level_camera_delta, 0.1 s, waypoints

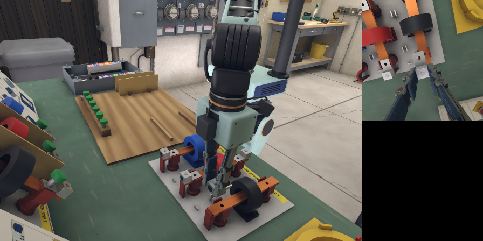R 90 359 389, 1 100 2, 53 1 -85, 24. Base. Camera 491, 3 48 87, 100 -5 0

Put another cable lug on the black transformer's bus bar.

R500533490498501500476 B500500500
